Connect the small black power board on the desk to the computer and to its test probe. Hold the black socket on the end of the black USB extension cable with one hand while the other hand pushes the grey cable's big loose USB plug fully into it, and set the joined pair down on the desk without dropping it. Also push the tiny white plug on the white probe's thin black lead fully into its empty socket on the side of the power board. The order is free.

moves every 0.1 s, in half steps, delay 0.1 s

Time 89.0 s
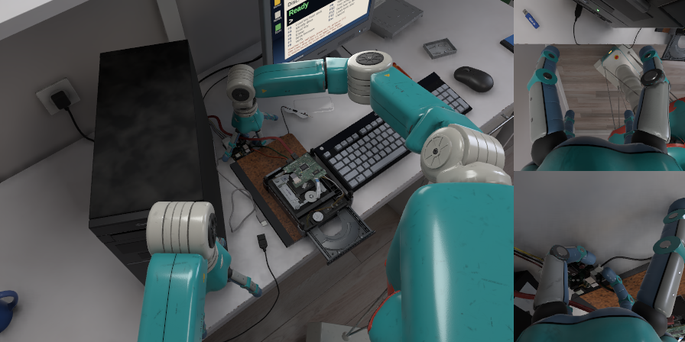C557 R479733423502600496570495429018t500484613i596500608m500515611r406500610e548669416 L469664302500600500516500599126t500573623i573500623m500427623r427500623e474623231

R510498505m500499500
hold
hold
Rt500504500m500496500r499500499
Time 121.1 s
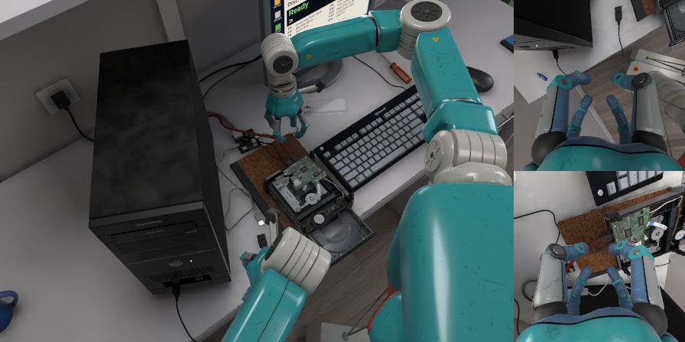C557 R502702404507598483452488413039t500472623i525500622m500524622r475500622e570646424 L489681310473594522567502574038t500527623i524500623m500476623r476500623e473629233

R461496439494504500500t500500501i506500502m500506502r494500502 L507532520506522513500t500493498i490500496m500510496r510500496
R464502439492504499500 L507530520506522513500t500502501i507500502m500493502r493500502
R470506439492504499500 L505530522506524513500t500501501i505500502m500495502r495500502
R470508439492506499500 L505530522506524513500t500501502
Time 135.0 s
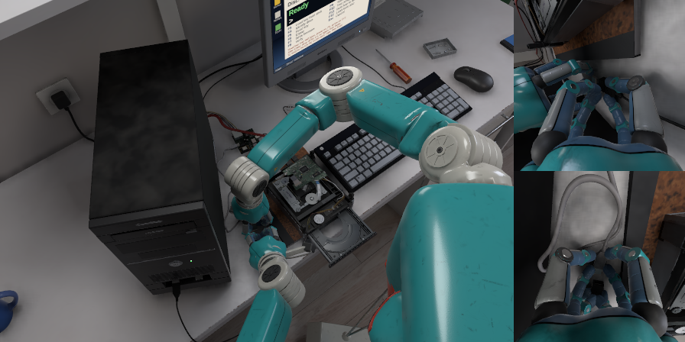C557 R480731361497600504595504470019t500484620i519500621m500517621r481500621e534673409 L485726349478564573581554477012t500520622i506500617m500495616r482500622e482665245

R501502504502504499500 Lr525498484
R503500503502502499500 Lt500481490r525498484
R503498503 Lr525498484
R501496502 Lr525498484
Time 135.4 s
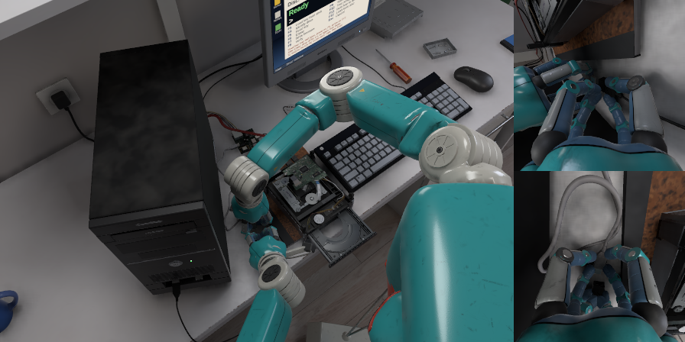C557 R480731361498600504594503467018t500485620i519500621m500517621r482500621e535673409 L485726349478564573581554477012t500520622i506500617m500495616r482500622e482665245

R501496502 Lr525498484
R500494500 Lr525497484
R500492500 Lr525497484
Lr525497484
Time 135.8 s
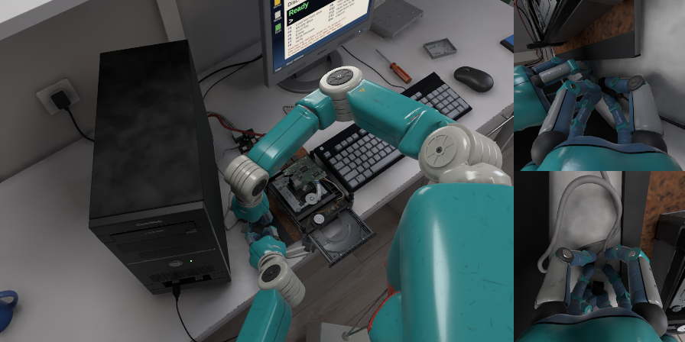C557 R481731362498600504594503467018t500485620i519500621m500517621r482500621e535673409 L485727349478564573581554477012t500520622i506500617m500495616r482500622e482665245

Lr525497484
Lr525497484
Lr525497484
Lr525497484
R505496496499498498500 Lr525497484
R509496492497496500500 Lr525497484
R509496489496496498500 Lr525497484
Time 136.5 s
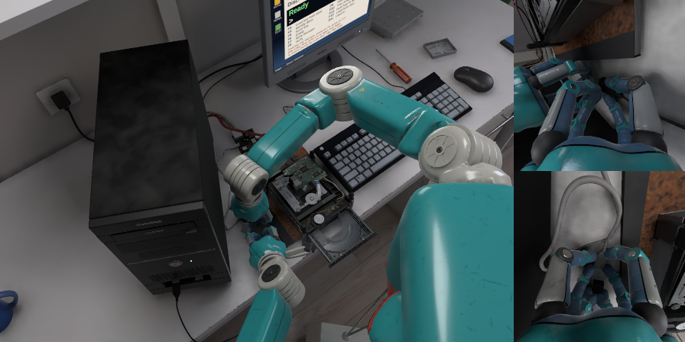C557 R481730361498600504595503468018t500485620i519500621m500517621r482500621e535673409 L485727349478564573581554477012t500520622i506500617m500495616r482500622e482665245

R509498489496496498500r510500496 Lr525497484
R508498488496496498500 Lt499481490r525497484
R508498488 Lt499481490r525497484
R507498489497498500500 Lt499481490r525497484
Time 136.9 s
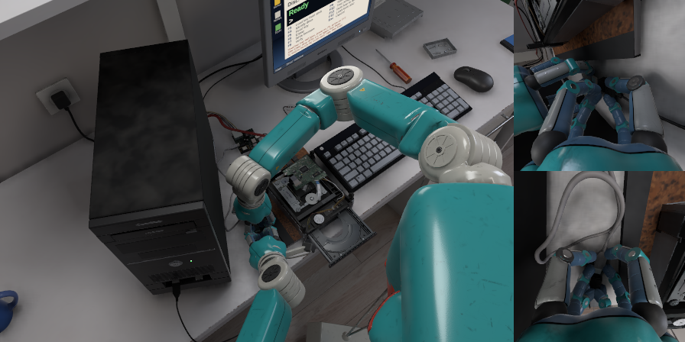C557 R482730359499600501596501471018t500485620i519500621m500517621r482500621e535673409 L485727349478564573581554477011t500520622i506500617m500496616r482500622e482665245

R507498489r508500496 Lt499481490r525497484
R506498492500498500500 Lt499481490m500511492r525497484
Lt499481490r525497484
Lt499481490r525497484
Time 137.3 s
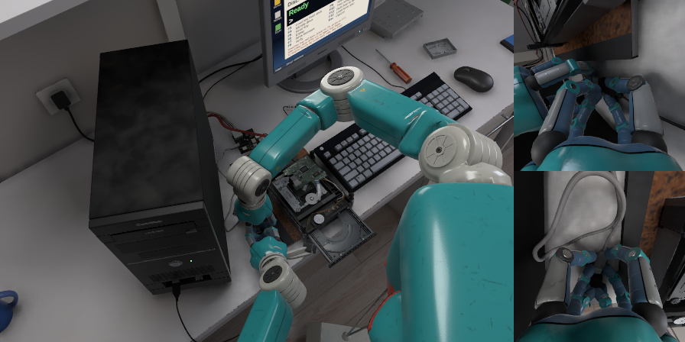C557 R483730359500600500596500470018t500485620i519500621m500517621r482500622e535673409 L486727348478564573581554477011t500520622i506500617m500496616r482500622e482665244

Lt499481490r525497484
Lt499481490r525497484
Lt499481490r525497485
R502498496 L495498497t499481490r525497485
R500498497 L492498491t499481490r525497485
R498496494 L491498484500502500500t499482490r525497485
R497498490 L492496481500504500500t499482490m499511492r525497485
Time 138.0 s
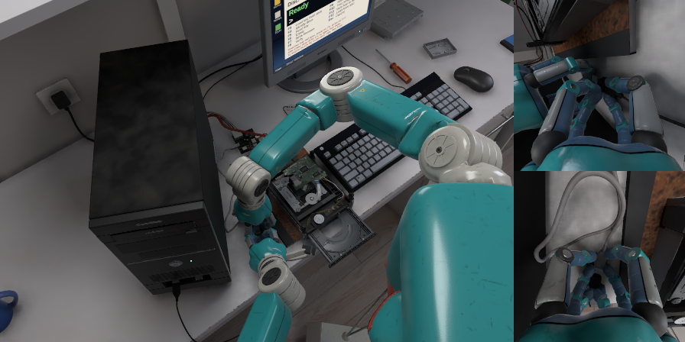C557 R482730358500600500596500471018t500485620i519500621m500517621r482500621e535673409 L485727347478564574581554477011t500520622i506500617m500496616r482500622e481665243

R494500487500498500500 L494496484m499511492r525497485
R492500488 L497498490t499482491m500510493r525497485
L500498494t499482491r525497485
Lt499482491r525497485
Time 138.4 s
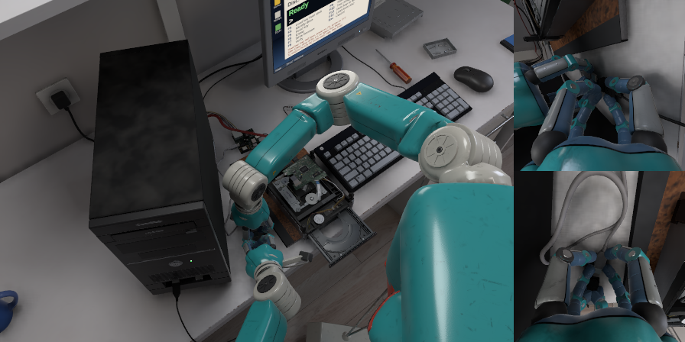C557 R481731356500600500596500472018t500485620i519500621m500517621r482500621e533674407 L484726344479564574580554476011t500520622i506500617m500496616r482500622e479664240

Lt499482491r525497485
Lt499482491r525496485
Ri494500498m500495498r506500498 Lt499482491r525496485
R500500497499500498500i498500499m500499499r502500499 Lt499482490r524496485
R500502497497502500500t500499500i501500500m500501500r499500500 Lt499482491r524496486
R499500496494504500500t500498500i502500500m500502500r498500500 Lt499482491r524496486
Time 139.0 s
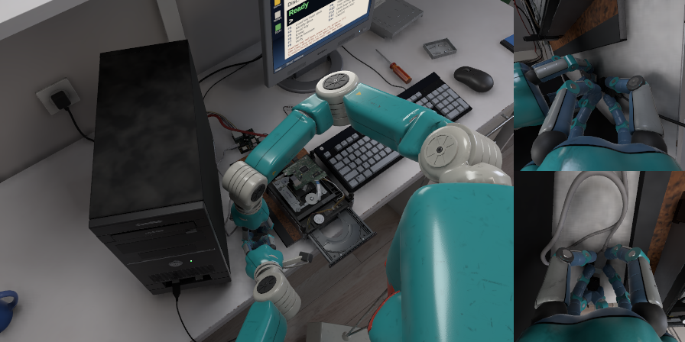C557 R481731356500600500596500472018t500485620i519500621m500517621r481500622e532674407 L484726344479564574581554476011t500520622i506500617m500496616r482500622e479664240

R497496497487508498500 Lt499482491r524496485
R497494500478512495500 Lt499482491r524496485
R498494504472516492500t500499500 Lt499482491r524496486
R498494504469518492500 Lt499482491r524496486
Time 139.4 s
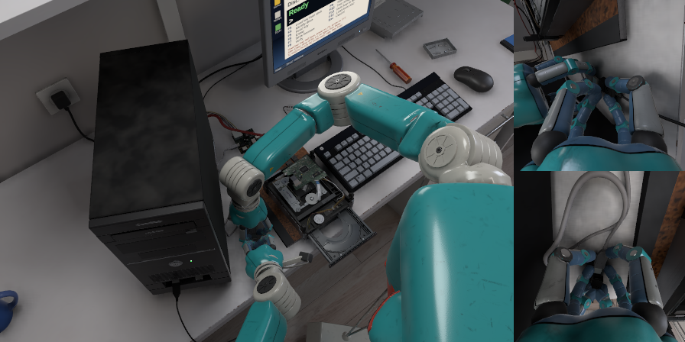C557 R480731355502599490594495466022t500484620i521500621m500519621r480500622e534675408 L484726344479564574581554476011t500520622i506500617m500496616r482500622e479664240

R497494505468518490500t500494503i503500501m500504502r498500501 Lt499482491r524496486
R496494508470516489500t500497502i498500500m500499500r503500499 Lt499482491r524496486
R499496508470512489500t500502500i492500498m500493498r508500497 Lt499482491r524496486
R499498508471508490500t500508497i488500495m500487494r513500494 Lt499483491i489500493m500509493r524496486
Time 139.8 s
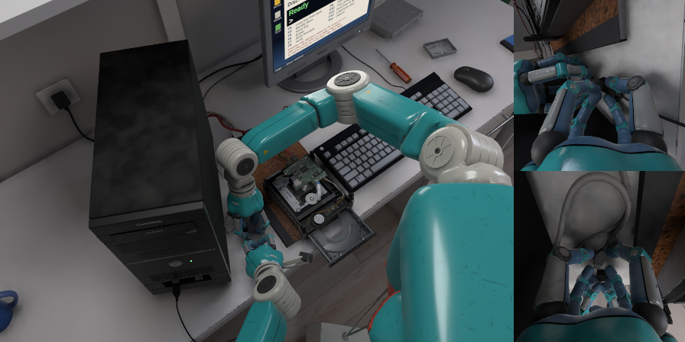C557 R479730356507594467588479457027t500480622i521500622m500521622r479500622e539676409 L484726344479564574581554476011t500520622i506500617m500496616r482500622e479664240

R502500509477506491500t500505499i493500498m500493498r507500498 Lt499483491r524496486
R504500507488504492500t500507498i490500496m500492497r511500496 Lt499483491r524496486
R505502506t500505499i492500497m500497500r509500497 Lt499482491m500510493r524496486
R507502505500500497500t500504499i494500498m500499500r508500497 Lt499482491i488500492r524496486
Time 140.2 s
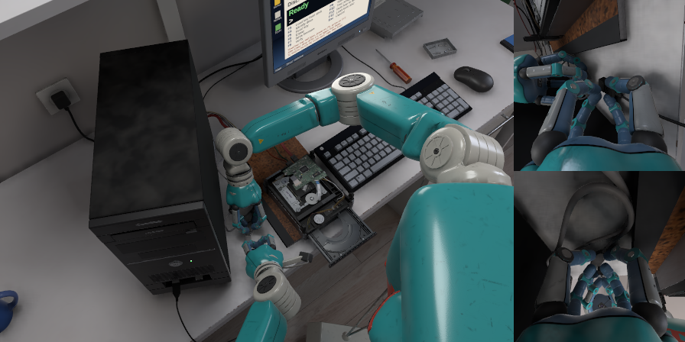C557 R479730357511587451584466458013t500484621i516500620m500510618r484500621e541678410 L484726344479564574581554476012t500520622i506500617m500495616r482500622e479664240

R507502505t500504498i492500497m500497499r509500496 Lt499482491r524496485
Rt500506497i490500496m500496498r511500495 Lt499482491r524496486
Rt500507497i489500495m500494497r512500494 Lt499482491r524496486
Ri488500495m500493497r513500494 Lt499483491r524496486
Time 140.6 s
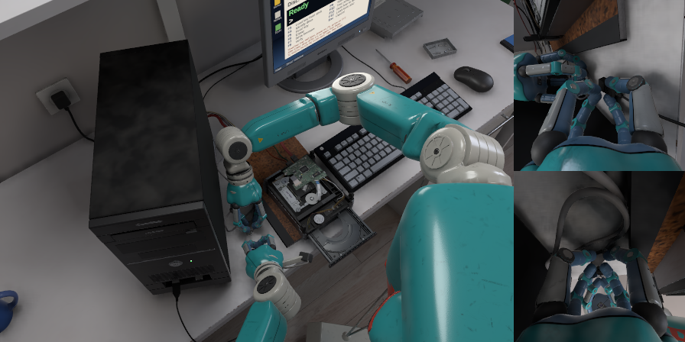C557 R480730358512586451583465458012t500485621i516500621m500510619r484500622e541678410 L484726344479564574581554476012t500520622i506500617m500495616r482500622e479664240

R504502502t500507497r513500493 Lt499483491i489500493r524496486
Lt499483491r524496486
Rt500508497r514500493 Lt499483491r524496486
Rt500507497r513500493 L500498500498502501500t499482491r524496486
